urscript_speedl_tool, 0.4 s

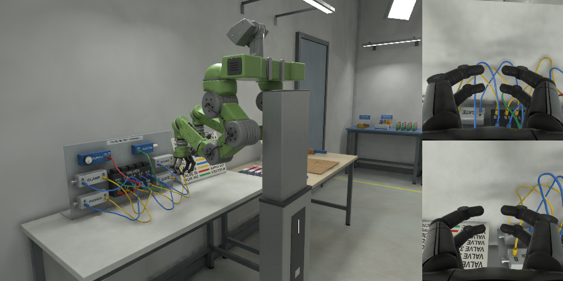R -74 359 1639, 0 100 0, -65 0 -76, 26, tips 19 -21 130, 18 21 130, -18 21 131, -18 -21 131. L -149 400 1414, 1 100 0, -64 0 -77, 26, tips 18 21 131, 18 -21 131, -18 -21 131, -18 21 131. Base. Camera 578, 0 16 99, 100 2 0

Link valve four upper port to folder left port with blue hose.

speedl(in_tool([0.001, -0.001, -0.001, 0.00, 0.00, 0.00]), a=5) # right
rq_move(203) # right
set_thumb([0.000, 0.000, 0.000]) # right
set_index([0.000, 0.000, 0.000]) # right
set_middle([0.000, 0.000, 0.000]) # right
set_ring([0.000, 0.000, 0.000]) # right
speedl(in_tool([0.004, -0.001, -0.002, 0.00, 0.00, 0.00]), a=5) # left
rq_move(202) # left
set_thumb([0.000, 0.000, 0.000]) # left
set_index([0.000, 0.000, 0.000]) # left
set_middle([0.000, 0.000, 0.000]) # left
set_ring([0.000, 0.000, 0.000]) # left
set_base([-0.168, 0.000, 0.005])
